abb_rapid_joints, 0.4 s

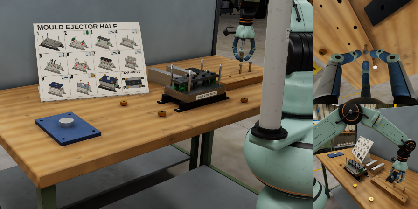R joints 37 43 73 2 61 20, 482 -368 1011, -1 0 -100, 52 -85 -1, 25, tips 0 -21 147, 17 10 146, -18 10 146. Torso joints 318. Base. Camera -540 973 1380, 72 -60 -35, -63 -78 4
MoveAbsJ [37.2,42.6,73.4,2.4,61.1,20.1], vmax, fine, tool0;
g_MoveTo 25.0;
Set_thumb [0.0,-20.7,146.7];
Set_index [17.5,10.5,146.1];
Set_middle [-17.6,10.3,146.3];
Set_torso [318.1];
Set_base [0.0,0.0,0.0];

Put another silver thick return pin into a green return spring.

MoveAbsJ [37.1,42.9,74.3,2.3,59.9,20.1], vmax, fine, tool0;
g_MoveTo 25.4;
Set_thumb [0.0,-20.3,146.4];
Set_index [17.0,10.4,146.2];
Set_middle [-17.9,10.4,146.4];
